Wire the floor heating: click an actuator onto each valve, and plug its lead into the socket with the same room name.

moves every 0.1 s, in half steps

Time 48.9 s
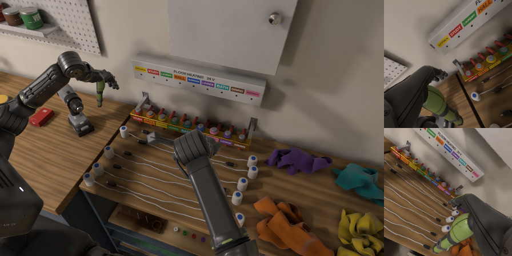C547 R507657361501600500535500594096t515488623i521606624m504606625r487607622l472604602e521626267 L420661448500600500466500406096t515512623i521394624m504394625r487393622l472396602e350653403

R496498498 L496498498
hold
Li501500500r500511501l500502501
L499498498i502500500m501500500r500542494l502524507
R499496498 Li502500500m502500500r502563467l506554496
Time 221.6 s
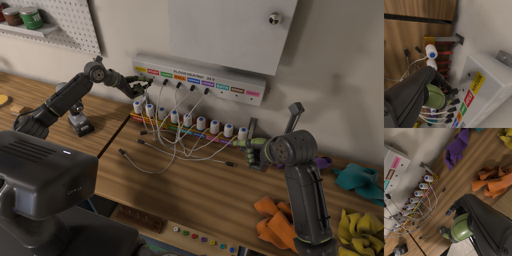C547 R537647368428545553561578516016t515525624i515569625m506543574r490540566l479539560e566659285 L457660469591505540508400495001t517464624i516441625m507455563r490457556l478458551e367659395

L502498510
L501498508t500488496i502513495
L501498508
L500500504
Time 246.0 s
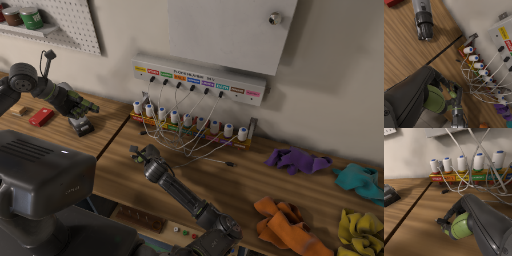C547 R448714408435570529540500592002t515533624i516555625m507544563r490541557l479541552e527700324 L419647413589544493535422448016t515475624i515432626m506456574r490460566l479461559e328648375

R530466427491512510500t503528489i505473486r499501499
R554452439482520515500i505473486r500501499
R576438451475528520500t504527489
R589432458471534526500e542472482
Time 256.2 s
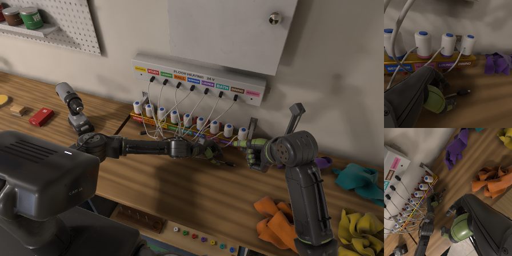C547 R538648368428544554561578516016t515525624i515569625m506543574r490540566l478539559e566659285 L532716413567571478469500405016t515475624i515432626m506456574r490460566l479461559e417671387

hold
hold
R496498500
hold
L497496499
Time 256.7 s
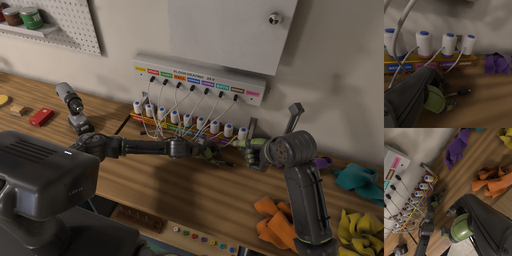C547 R537647368428544554561578516016t515525624i515569625m506543574r490540566l478539559e566659285 L531716413567571478469500405016t515475624i515432626m506456574r490460566l479461559e416671388

L501490497
L505484496499502498500
L515486494
L525494493502502499500r499501499
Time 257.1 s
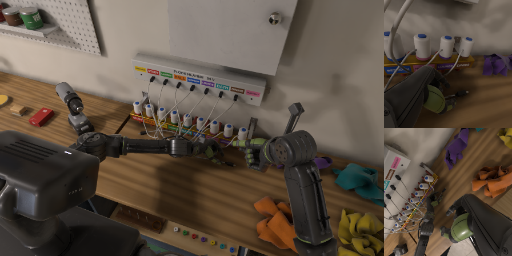C547 R537647368428544554561578516016t515525624i515569625m506543574r490540566l478539559e566659285 L533714412567570477468500405016t515475624i515432626m506456574r490460566l479461559e418670387

L529508487
L527520488500502500500t500496500i500505500
L520520490t500495500i500506500
L511512494t500495500i501506500r501499501
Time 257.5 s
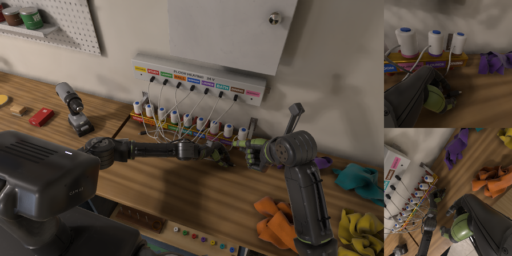C547 R537647368428544554561578516016t515525624i515569625m506543574r490540566l478539559e566659285 L540718410567571476467500406012t515472624i515435626m506456574r489460565l478461559e425672383

Lt500496500i501506500
L497498499t500496500i501506500
Lt499496500i500506500
Lt499496500i500506500
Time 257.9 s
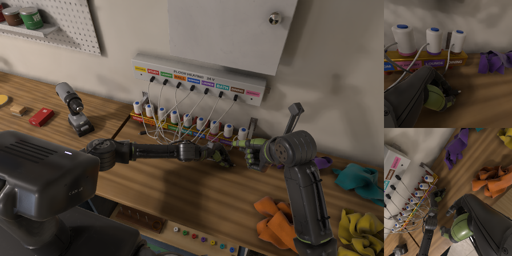C547 R537647368428545554561578516016t515525624i515569625m506543574r490540566l478539559e566659285 L540719410567571477467500406004t515468625i516442626m506456574r490460566l479461559e426672382

Lt500497499i501505498
Lt501484495i503517494m500500498r500500498l500499498
Lt502477492i504523490m500500497r500500497l501500497
Lt501483495i502516494m500500497l501499497
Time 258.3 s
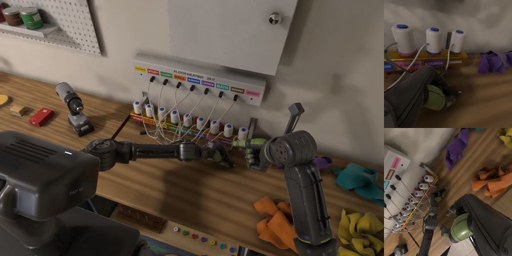C547 R537647368428544554561578516016t515525624i515569625m506543574r490540566l478539559e566659285 L540719410567571477467500406002t515467624i517445626m506456573r490459565l479461558e426672382

Lt501485496i502514495m500500497r500500497l501499497
Lm500500497r500500497
L497498497m500500497l500500498
L492492490t501485495i502515494m500500497r499500497l500500498
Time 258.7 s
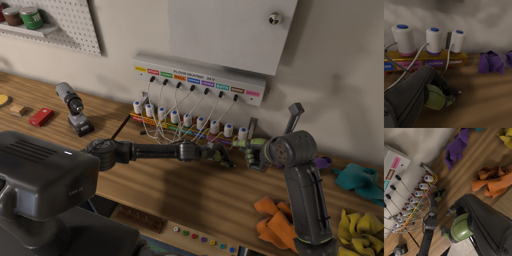C547 R537647368428544554561578516016t515525624i515569625m506543574r490540566l478539559e566659285 L540719410567571477467500406002t515466625i517444626m506456569r491460562l479460555e426672382

L483486478e483496513
L471480462i502516494m500500497r500499497l500499498e467498521
L460476444e455504523
L453476432t502484495i503516494m500500497r500499498l500499498e452508520
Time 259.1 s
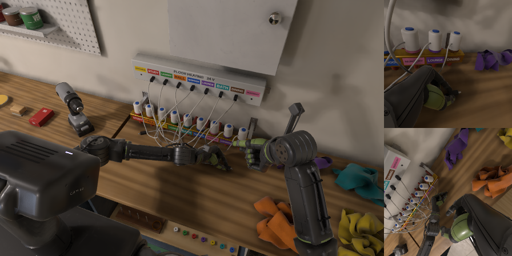C547 R537647368428544554561578516016t515525624i515569625m506543574r490540566l478539559e566659285 L535715403567571477468500405002t515466625i516444626m506456566r490459558l479459552e418673386

L451478424t502481493i504520492r500499498
L450482423t502478492i504522491m500499498
L452486422t503475491i505525489r499499499
L451486424498500501500t503473489i505527487r499499499e472512504
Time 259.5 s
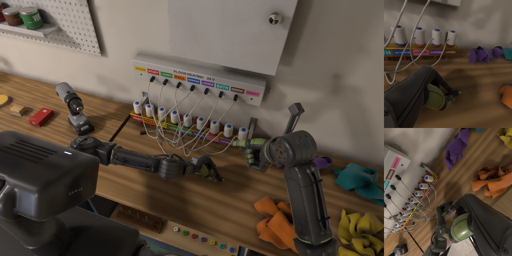C547 R537647368428544554561578516016t515525624i515569625m506543574r490540566l478539559e566659285 L526712389567570477468501405001t515466625i516444626m506455563r490458556l478459551e409676389

L446484430496498500500t504470487i506530485e472508506
L434476454489492500500e461504510
L420468481481484501500e449500513
L409456508475476501500e435492516
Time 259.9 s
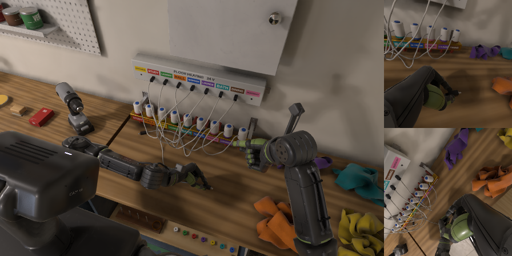C547 R537647368428544554561578516016t515525624i515569625m506543574r490540566l478539559e566659285 L511707377569568477474493404001t515466624i516444626m506455563r490457556l478459551e400677391

L399450527468470501500e423486516
L394446537466468500500e416480514
L395444539466468500500e414474511
L395444539465468502500e415472506
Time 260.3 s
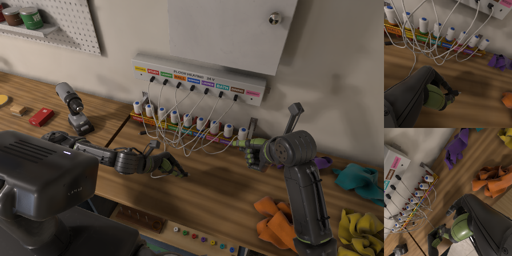C547 R537647368428544554561578516016t515525624i515569625m506543574r490540566l478539559e566659285 L489695384575562478497470405001t515466624i516444626m506455563r490457556l478459551e382674394

L395444539465466502500e413468502
L393446540464466501500e412466494
L395444539466468500500e410466489
L398446547467468497500e408466481
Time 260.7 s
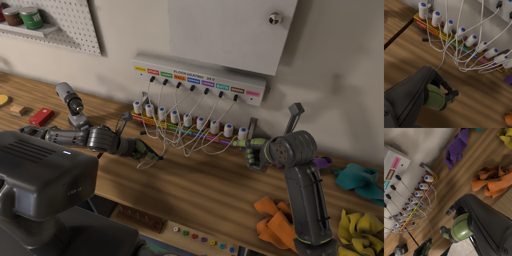C547 R537647368428544554561578516016t515525624i515569625m506543574r490540566l478539559e566659285 L467683392580557482520447417001t515466624i516444626m506455563r490457556l478459551e362667392

L403448555467466493500
L410450568468466488500
L415454576468468484500
L419456581471466481500t503476491i504524489m500500499
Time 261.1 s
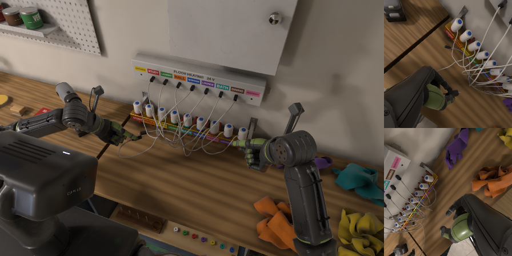C547 R537647368428544554561578516016t515525624i515569625m506543574r490540566l478539559e566659285 L447673407588547491532427439001t515466624i516444626m506455563r490457556l478459551e344661386

L421456581472466483500t502482494i503519492
L428460582474466482500t503482494
L440464584475466479500
L464474592476466477500t503478492i504522490
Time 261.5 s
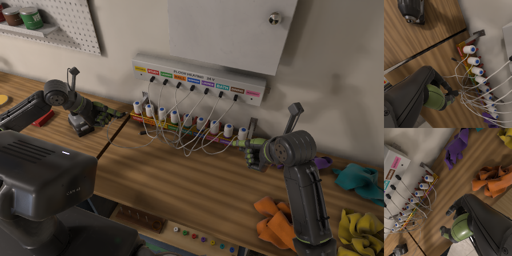C547 R537647368428545554561578516016t515525624i515569625m506543574r490540566l478539559e566659285 L432664425594533506533412464002t514466625i516444626m506455562r490457556l478459551e336659380

L491482602478466476500t504475491i505525489
L516492605480466475500t504473489i505527487e543508529
L530496608482466475500t504470487i505529485e556506535
L534500603485468476500i506530485
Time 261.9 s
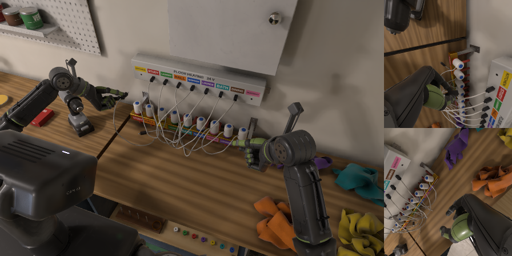C547 R537647368428545554561578516016t515525624i515569625m506543574r490540566l478539559e566659285 L434661450595517526521403486001t514466624i516444626m506455562r490457556l478459551e344660386

L535500594488472479500
L531498582492478484500
L525496567497486491500
L520498548500492494500
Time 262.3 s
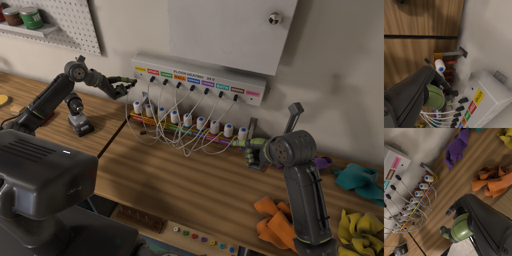C547 R537647368428545554561578516016t515525624i515569625m506543574r490540566l478539559e566659285 L440661469592508539510401497001t514465624i516444626m506455562r490457556l478459551e358661392

L515498529500496496500
L507496514t505473489i505528486
L500496504500498500500t504481493i504521491
Lt503486496i502515494
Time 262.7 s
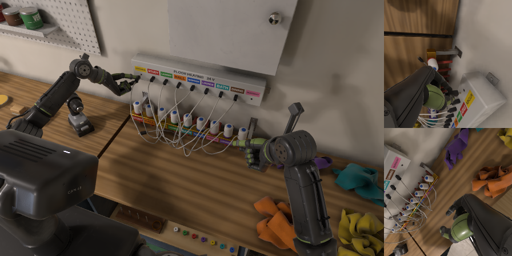C547 R537647368428544554561578516016t515525624i515569625m506543574r490540566l478539559e566659284 L442661474591506541508400497001t514466624i516444626m506455562r490457556l478459551e362661394

hold
hold
L501498502496498501500
L500498506491496503500
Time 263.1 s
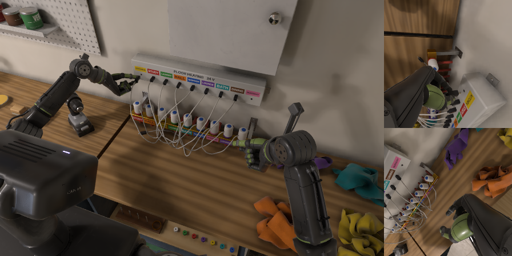C547 R537647368428545554561578516016t515525624i515569625m506543574r490540566l478539559e566659284 L442661474590507542509400499002t515467625i516444626m506455562r490457556l478459551e363660394

L501498508
L501500508
L501500508
L501498508
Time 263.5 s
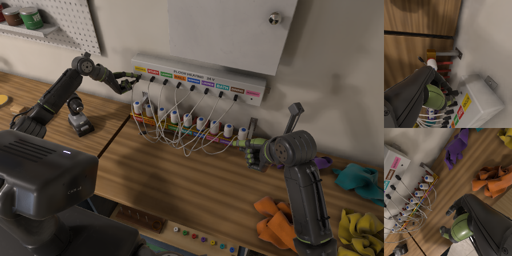C547 R537647368428544554561578516016t515525624i515569625m506543574r490540566l478539559e566659284 L443661476590510543510401502002t515467625i516444626m506455562r490457556l478459551e366659395

L501498504
L501500502t503483494i503516494
L499498503t504480493i504519492
L497494503t504478492i504522491
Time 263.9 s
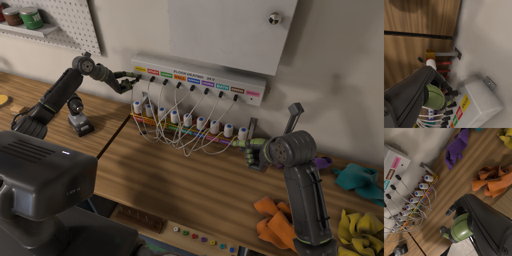C547 R537647368428545554561578516016t515525624i515569625m506543574r490540566l478539559e566659285 L443662477590510543510401502001t514466624i520444626m506455562r490457556l478459551e367658395

L501492502500500500500t505476491i501526488
L508494499t506475490i497526487
Lt507473488i503531484
L504496500
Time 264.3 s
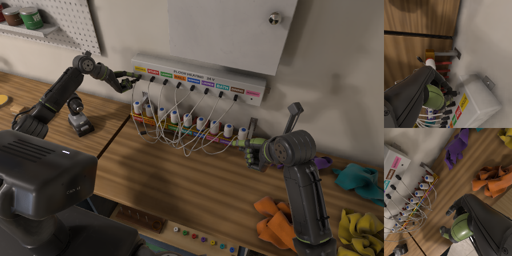C547 R537647368428545554561578516016t515525624i515569625m506543574r490540566l478539559e566659285 L443661477590510543510401502000t510464624i517444626m506455562r490457556l478459551e367658396

hold
hold
hold
hold
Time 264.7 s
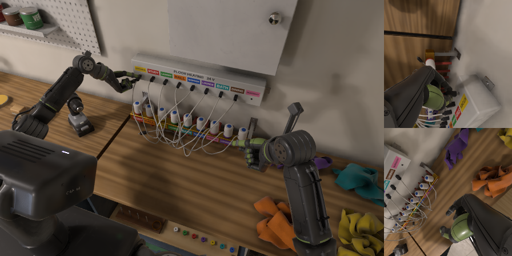C547 R537647368428545554561578516016t515525624i515569625m506543574r490540566l478539559e566659285 L443661478590510543510401502000t509463623i517444626m506455562r490457556l478459551e368658396

hold
hold
hold
L503496497t509474490i505530486
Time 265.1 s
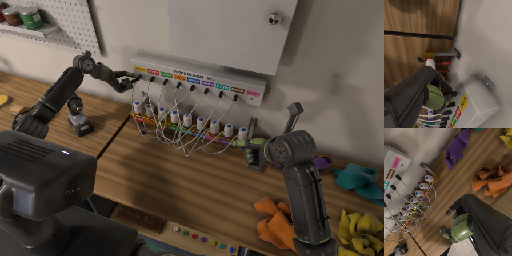C547 R537647368428545554561578516016t515525624i515569625m506543574r490540566l478539559e566659285 L443661478590510543510401502000t509463623i517444626m506455562r490457556l478459551e368658396

L502496493t509476491i504528487
L500496489t509477492i504527488
L498496488t509478491i504525488
L494498483t508481493i502521491
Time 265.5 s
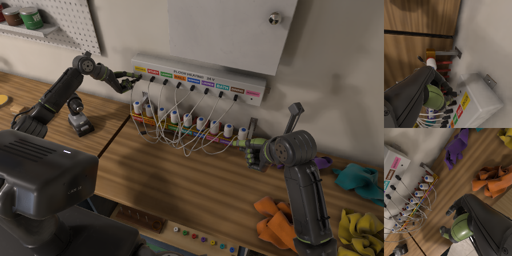C547 R537647368428544554561578516016t515525624i515569625m506543574r490540566l478539559e566659284 L443661476590510543510401502000t509465624i517445626m506455562r490457556l478459551e366658395

L491498482t507487497i501513495
L493498488t507489497i500510496
Li500512496
Lt505488497
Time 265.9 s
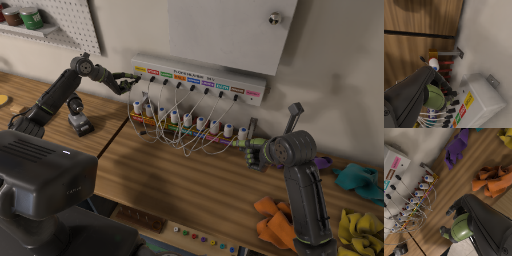C547 R537647368428545554561578516016t515525624i515569625m506543574r490540566l478539559e566659284 L442661474590510543510401502002t512466624i516443627m506455562r490457556l478459551e364659395

hold
hold
hold
hold
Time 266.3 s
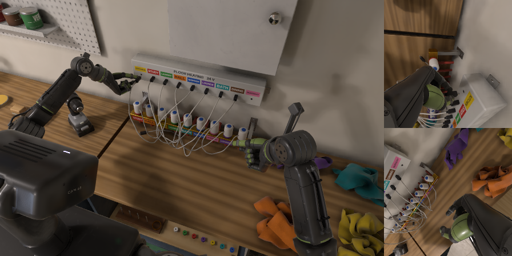C547 R537647368428544554561578516016t515525624i515569625m506543574r490540566l478539559e566659285 L442661474590510543510401502002t512466625i517444627m506455562r490457556l478459551e364659395

hold
Lt504489497i501511496m500500501
Lt504490497
Lt504491498i501510497m500500502r500500501l500500501
Li501509497m500501502
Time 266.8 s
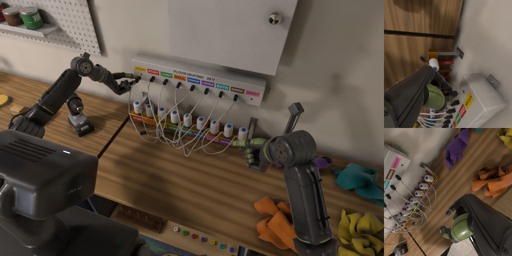C547 R537647368428545554561578516016t515525624i515569625m506543574r490540566l478539559e566659284 L442661474590510543510401502002t512467625i516444627m506455563r490457556l478459551e364659395

Lr500500502
Lt503491498l501501501
Lm500500501l501501501
hold
Lt502490497i501510497m500500501r500501501
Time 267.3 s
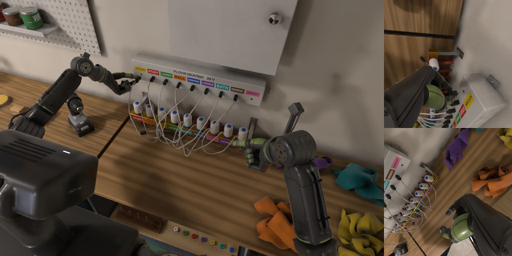C547 R537647368428545554561578516016t515525624i515569625m506543574r490540566l478539559e566659284 L442661474590510543510401502002t513467625i516444626m506456565r490458558l478459553e364659395

Lt503488497i502512496m500500499r500500499
Ll500499499
Li502513496m500499498r500499498
Ll500499499
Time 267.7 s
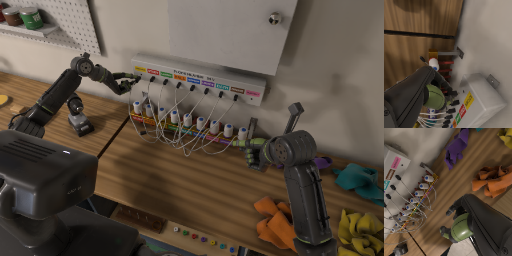C547 R537647368428545554561578516016t515525624i515569625m506543574r490540566l478539559e566659284 L442661474590510543510401502002t513466625i517443627m506455564r490458557l478459552e364659395

hold
Lm500500499l500500499
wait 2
L497498499500494500500
L497498499502488499500
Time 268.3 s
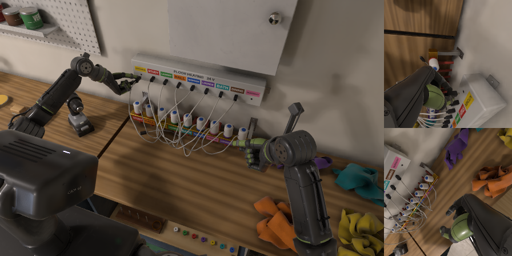C547 R537647368428545554561578516016t515525624i515569625m506543574r490540566l478539559e566659284 L442661474589510544510401502002t513466625i517444627m506455563r490457557l478458551e364659394

L497498499502486499500e490498497
L497498499502488499500
L497496499502492499500
hold
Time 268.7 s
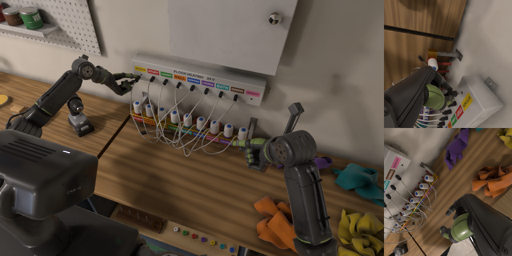C547 R537647368428544554561578516016t515525624i515569625m506543574r490540566l478539559e566659284 L442661475585509552510400502002t513466625i517444627m506455563r490457557l478458551e362659394

hold
hold
hold
L499498503
L499498509498502501500
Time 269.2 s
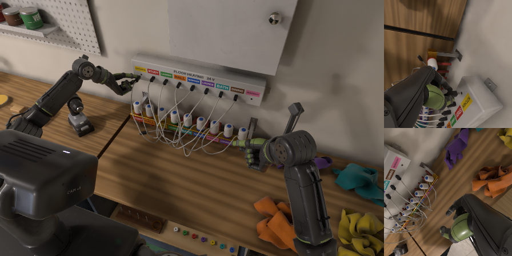C547 R537647368428545554561578516016t515525624i515569625m506543574r490540566l478539559e566659284 L442661475585509552510400502002t513466625i517444627m506455563r490457557l478458551e362659394

L502498510
L502498510
L501500504
L498500501
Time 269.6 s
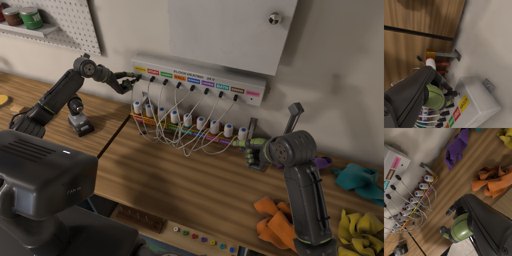C547 R537647368428545554561578516016t515525624i515569625m506543574r490540566l478539559e566659284 L443661477585510551510401503002t512466625i517444627m506455563r490457557l478458551e365658395

L496498501t504486496i502514495r500499499
L497494503t503488497i501512496
L501494502t504486496i502516495
L506494500t504484495i502517494
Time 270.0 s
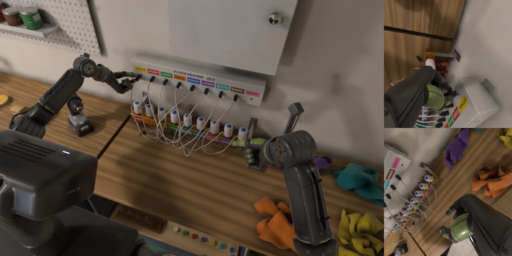C547 R537647368428545554561578516016t515525624i515569625m506543574r490540566l478539559e566659284 L443661477585510551510401503002t512466625i516444627m506455563r490456556l478458551e365658395

L507496502t505481494i503520492
L504496505t505479493i504522491
Lt506477492i505524490
Lt506476492i504525490
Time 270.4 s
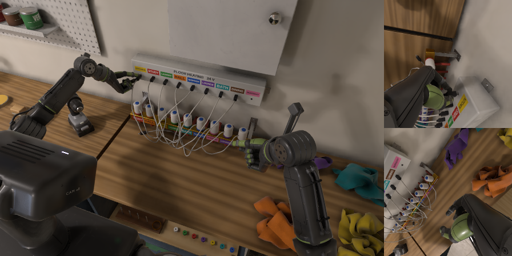C547 R537647368428545554561578516016t515525624i515569625m506543574r490540566l478539559e566659285 L443661478585510551510401503001t510466625i516444627m506455563r490456556l478458551e366658395

Li505525490
hold
hold
hold
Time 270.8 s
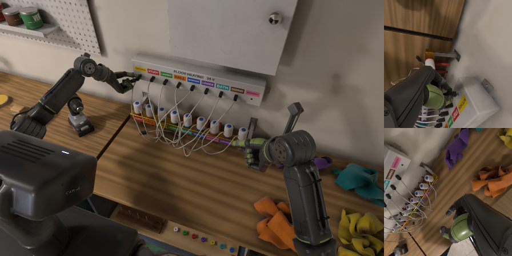C547 R537647368428545554561578516016t515525624i515569625m506543574r490540566l478539559e566659285 L443661478585510551510401503000t509465624i516444627m506455563r490456556l478458551e366658395

hold
hold
hold
hold
L503494497t509477492
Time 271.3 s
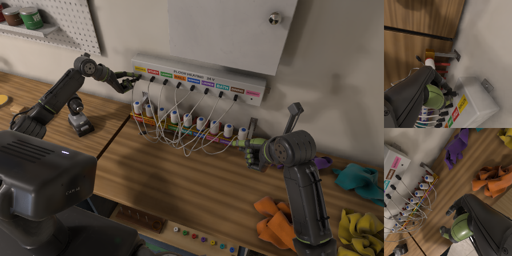C547 R537647368428545554561578516016t515525624i515569625m506543574r490540566l478539559e566659285 L443661478585510551510401503000t509465624i516444627m506455563r490456556l478458551e366658395

L502494495
L501496491
L498496488
L494496485t506480493i504522491
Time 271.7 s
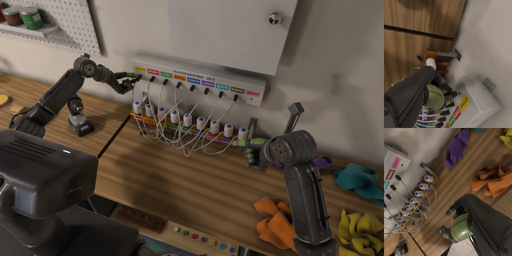C547 R537647368428545554561578516016t515525624i515569625m506543574r490540566l478539559e566659284 L443661476585510551510401503001t511466625i516444627m506455563r490456556l478458551e365658395

L493496481t506485496i503516495
Lt506487497i502513496
L496498495
Lt505486496
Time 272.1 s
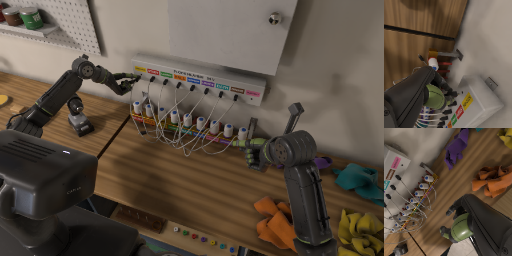C547 R537647368428545554561578516016t515525624i515569625m506543574r490540566l478539559e566659284 L442661474585510551510401503002t512467625i516445626m506455563r490456556l478458551e363659394

hold
hold
L497498497
hold
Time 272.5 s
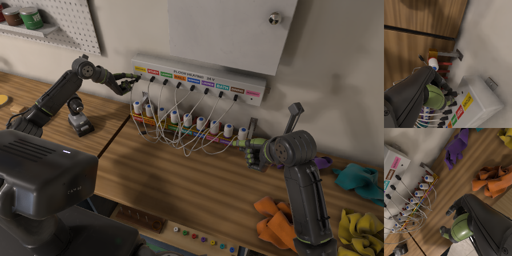C547 R537647368428544554561578516016t515525624i515569625m506543574r490540566l478539559e566659284 L442661474585510551510401503002t512467625i516445626m506455563r490456556l478458551e362659394

Lt504487496i502511496
Lt504487497i502510497r500501500
Lt504488497m500500501r500501501l501500501
Li501507498
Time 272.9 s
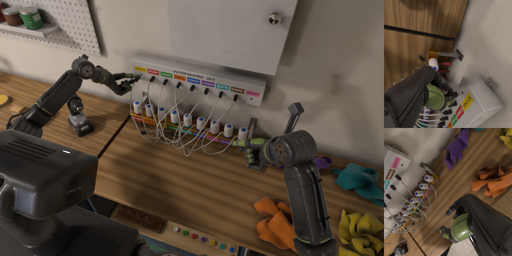C547 R537647368428545554561578516016t515525624i515569625m506543574r490540566l478539559e566659284 L442661474585510551510401503003t512469625i517446626m506455563r490457557l478458551e362659394

Lm500501502r500500501l501500502
Lt504488497r500500501
Lm500501502r500501501l500501501
Lr500501501l500501501
hold
Lt504484496i501509497
